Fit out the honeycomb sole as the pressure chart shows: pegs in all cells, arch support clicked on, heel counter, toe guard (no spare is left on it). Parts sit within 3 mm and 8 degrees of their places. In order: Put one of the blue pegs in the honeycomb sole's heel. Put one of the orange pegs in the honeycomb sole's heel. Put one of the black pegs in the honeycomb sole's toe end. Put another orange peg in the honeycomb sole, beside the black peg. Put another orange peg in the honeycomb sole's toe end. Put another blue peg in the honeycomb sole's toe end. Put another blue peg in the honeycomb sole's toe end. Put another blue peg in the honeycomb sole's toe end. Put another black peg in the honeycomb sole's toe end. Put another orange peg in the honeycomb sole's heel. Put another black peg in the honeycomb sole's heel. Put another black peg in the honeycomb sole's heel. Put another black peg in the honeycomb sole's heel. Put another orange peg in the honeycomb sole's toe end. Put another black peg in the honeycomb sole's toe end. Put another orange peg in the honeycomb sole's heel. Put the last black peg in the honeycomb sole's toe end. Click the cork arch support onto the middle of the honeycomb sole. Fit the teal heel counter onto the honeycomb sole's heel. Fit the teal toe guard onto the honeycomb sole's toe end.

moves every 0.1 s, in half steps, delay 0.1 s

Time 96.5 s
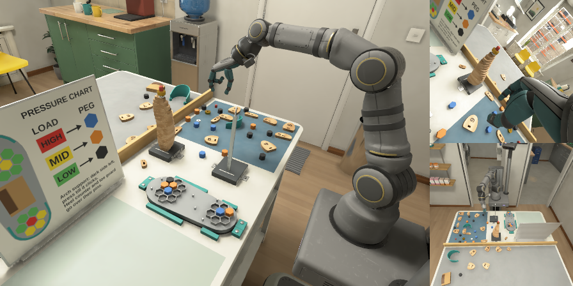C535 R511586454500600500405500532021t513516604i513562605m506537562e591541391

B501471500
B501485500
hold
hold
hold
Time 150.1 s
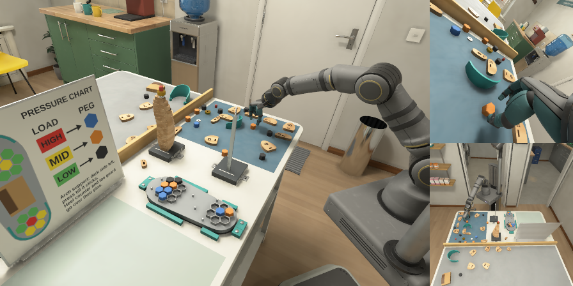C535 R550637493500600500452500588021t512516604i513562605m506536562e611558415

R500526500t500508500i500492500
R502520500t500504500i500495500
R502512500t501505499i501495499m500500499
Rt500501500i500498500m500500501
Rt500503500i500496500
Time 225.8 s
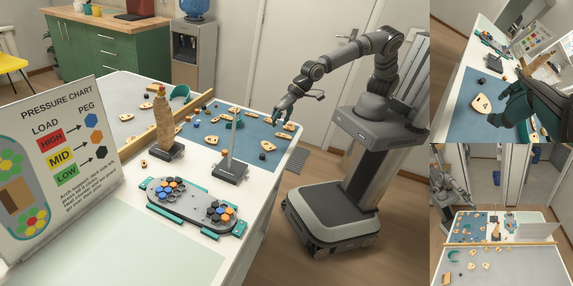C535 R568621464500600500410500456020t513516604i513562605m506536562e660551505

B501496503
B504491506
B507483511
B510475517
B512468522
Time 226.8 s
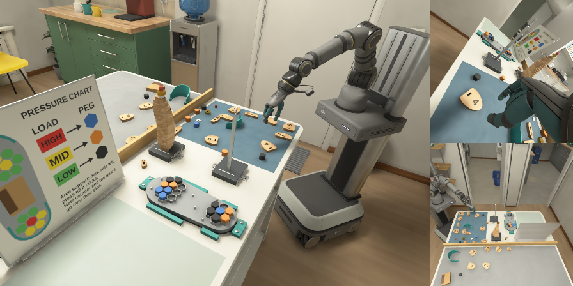C535 R560621469500600500416500445020t513516604i513562605m506536562e646551521

B526438541
B527435543
B527434544
B528433545
B528433545
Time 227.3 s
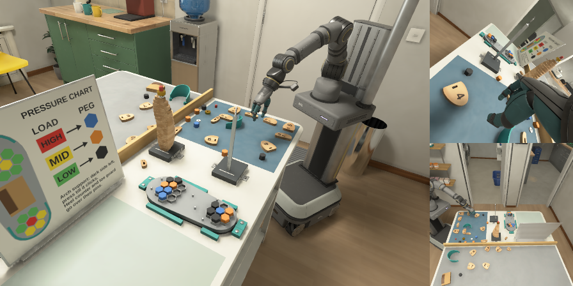C535 R549621474500600500426500433020t513516604i513562605m506536562e626551539

B527434544
B526437542
B525440541
B524443538
B522447535
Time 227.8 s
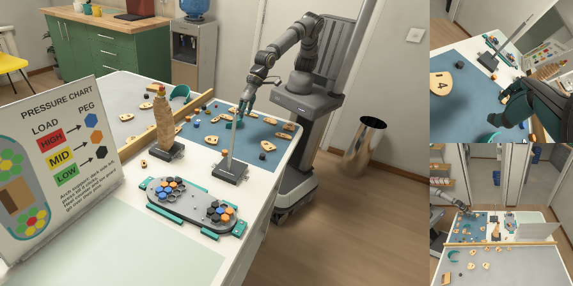C535 R536621478500600500438500422020t513516604i513562605m506536562e602551554

B519452532
B516458528
B514465523
B511472519
B508479514
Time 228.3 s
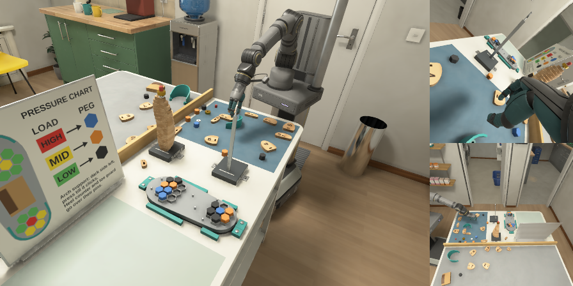C535 R527621479500600500447500415020t513516604i513562605m506536562e584551562

B505486509
hold
hold
hold
hold
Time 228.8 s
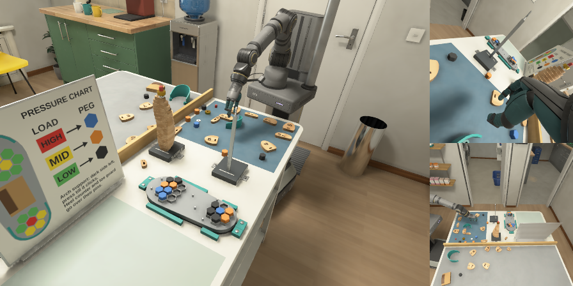C535 R525621479500600500449500414020t513516604i513562605m506536562e579551564

hold
R482500508
R461500518
R429500533
R401498548500498500500
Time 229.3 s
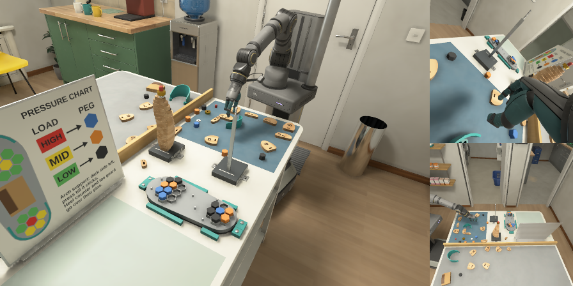C535 R523621479500600500449500414020t513516604i513562605m506536562e578551564

R383498558
R371500563
R367500564498498500500
R367504564498496500500
R376520560
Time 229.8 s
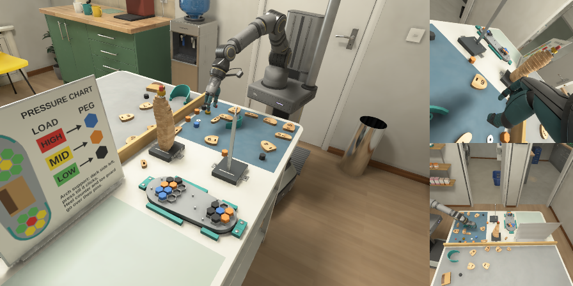C535 R502621490500600500450500413020t513516604i513562605m506536562e566553567

R387536555
R413554542500498500500
R440564530
R467560517
R484548509
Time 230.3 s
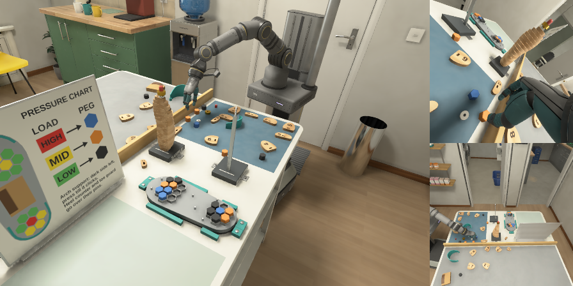C535 R483627499500600500452500412020t513516604i513562605m506536562e553562568

R493530505
hold
hold
hold
hold
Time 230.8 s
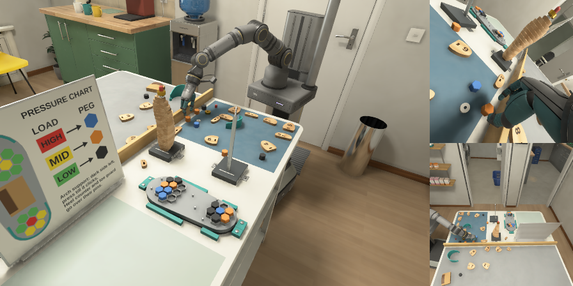C535 R480634500500600500452500412020t513516604i513562605m506536562e550565568

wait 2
R500512500500502500500
R500526498
R500534498500504500500
R500534498t500503500i500497500
R500526500t500508500i500492500
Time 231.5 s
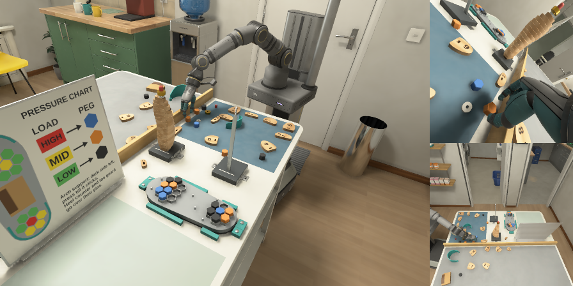C535 R480638500500600500451500413020t513516604i513562605m506536562e550566568

R500520500t500502500i500498500
R500512502t500506499i500494499m500500499
Rt500503500i500496500m499500500
hold
Rt500500501i500501500
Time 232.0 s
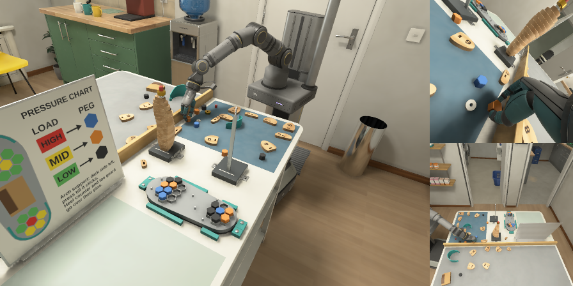C535 R480641500500600500450500413011t513523604i513555605m505536562e549567568

R500500500t500502499i500497499
Rt500507498i501493498m500500498
Rt500510497i501490497
Rm501500497
Ri501490497m501500497
Rt501510498
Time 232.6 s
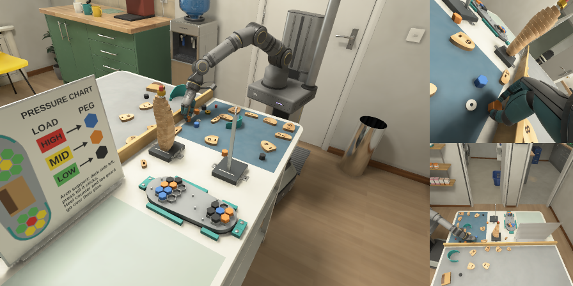C535 R480642500500600500450500413008t513524604i513554605m505536560e549567567

R500496500m500500497
R500480500
R500458500500498500500
R506426501500492500500m500500497
R514398503500484500500
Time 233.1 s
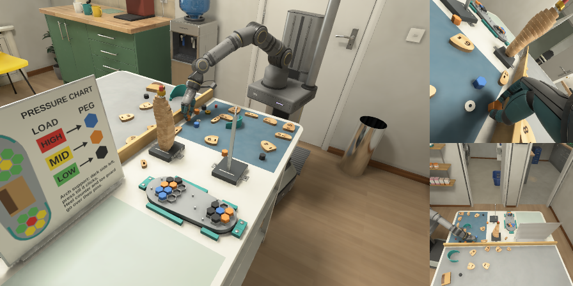C535 R480639500500600500451500413008t513524604i513553605m506536556e550566568

R527382506500472500500
R545380510500462500500
R562388514500456500500m500501499e530448531
R578398517500452500500
R590408518500450498500
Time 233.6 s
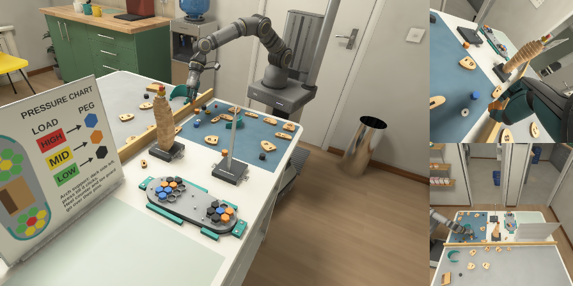C535 R486619501499600500467500406008t513524604i513553605m506537554e554558573

R595416517500452498500
R589428516500460498500
R577438515500470498500
R559454511500480498500
R541466509
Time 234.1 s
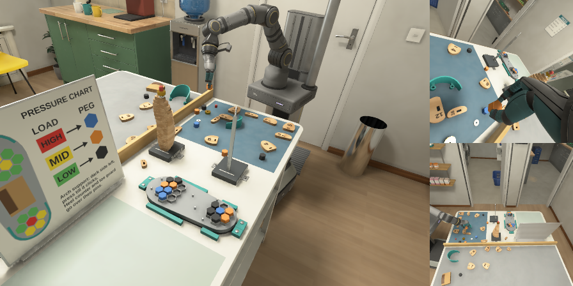C535 R502603504499600500495500400009t513524604i513553605m506538553e561548579

R525480506
hold
hold
hold
hold
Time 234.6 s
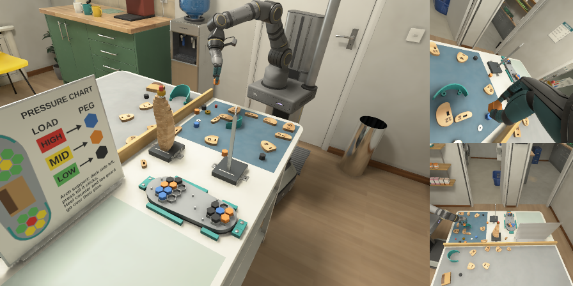C535 R508599505500600500500500400009t513524604i513553605m506538553e565545581

hold
B499504498
B496510493
B493519487
B490527482
B488534477
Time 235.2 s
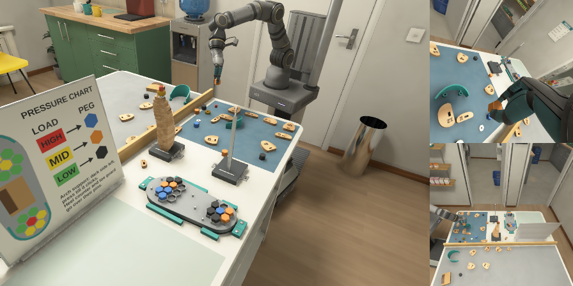C535 R509599506501600500498500400009t513524604i513553605m506538553e568545581

B486540473
B484546469
B482552465
B480557461
B479562458
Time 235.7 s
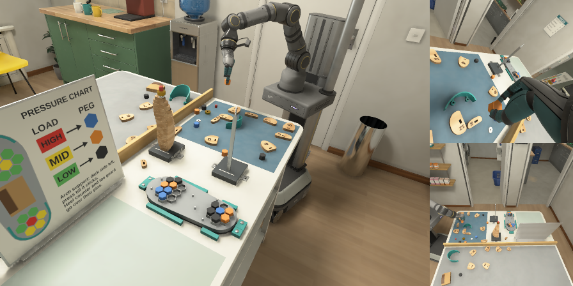C535 R520599507500600500487500401009t513524604i513553605m506538553e586545575

B479565457
B478567455
B477568454
B477569454
B478568454
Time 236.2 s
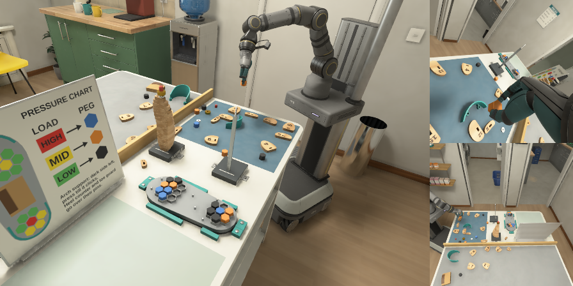C535 R537599507500600500471500404009t513524604i513553605m506538553e613545563

B478567455
B478564457
B479561459
B481557462
B483552465
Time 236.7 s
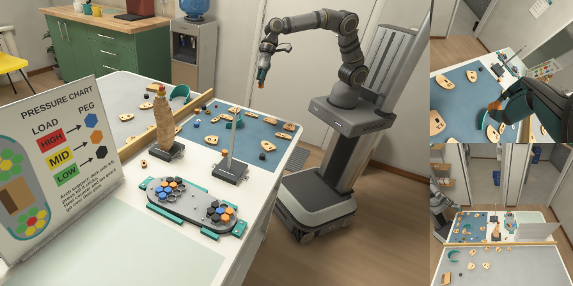C535 R554599503500600500456500410009t513524604i513553605m506538553e638545547

B484546469
B486539473
B489532478
B491525483
B493518488
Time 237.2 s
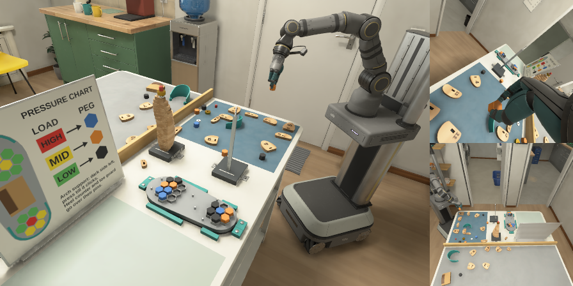C535 R565599500500600500447500415009t513524604i513553605m506538553e653545534

B496510493
B499504497
B502505497
B505510494
B507516490
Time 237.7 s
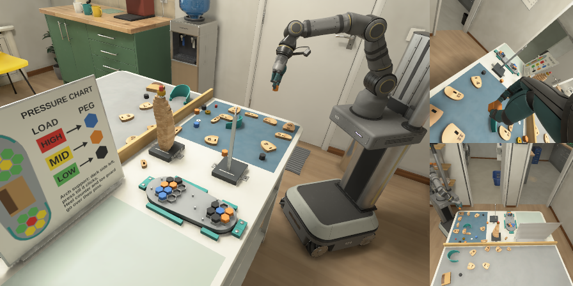C535 R567599499500600500444500417009t513524604i513553605m506538553e656545530

B508522486
B511528483
B513533480
B515538476
B517542473
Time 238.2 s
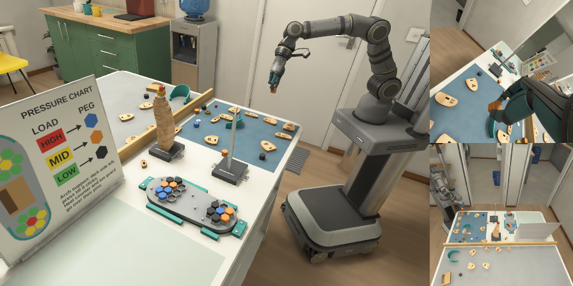C535 R564598494500600500441500420009t513524604i513553605m506538553e654545519

B520547470
B522552468
B523555465
B524558463
B526561461
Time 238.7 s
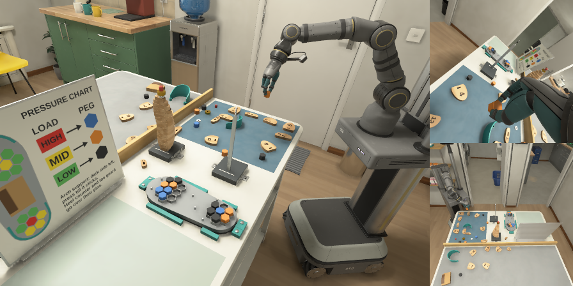C535 R555599482500600500431500427009t513524604i513553605m506538553e648545498

B527564460
B528566458
B528568457
B529568457
B529569456
